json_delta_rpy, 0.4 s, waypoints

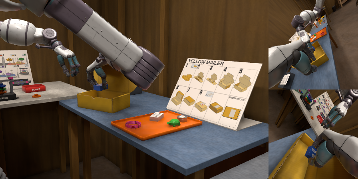R 646 8 119, 31 -1 -95, 2 100 0, 41, tips 22 25 153, 30 86 155, 6 87 155. L 619 195 174, 11 -17 -98, -1 98 -17, 20, tips 21 -38 153, 30 -78 154, 6 -78 154. Base. Camera -427 -907 362, 83 53 -19, 54 -84 0

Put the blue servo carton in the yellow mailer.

{"right": {"position": {"x": -0.3, "y": 15.1, "z": -5.3}, "rotation": {"roll": 0.2, "pitch": -0.3, "yaw": 0.0}, "grip": 0.22, "thumb": {"thumb_x": 0.9, "thumb_y": 15.3, "thumb_z": -2.9}, "index": {"index_x": -0.1, "index_y": -8.9, "index_z": -1.9}, "middle": {"middle_x": 0.2, "middle_y": -5.4, "middle_z": -1.0}}, "left": {"position": {"x": -0.4, "y": -0.1, "z": 0.1}, "thumb": {"thumb_x": -0.1, "thumb_y": 0.0, "thumb_z": 0.5}, "index": {"index_x": 0.0, "index_y": -0.2, "index_z": 0.1}, "middle": {"middle_x": 0.0, "middle_y": -0.2, "middle_z": 0.1}}, "base": {"forward": 0.1, "left": 0.1, "turn_left": 0.0}}
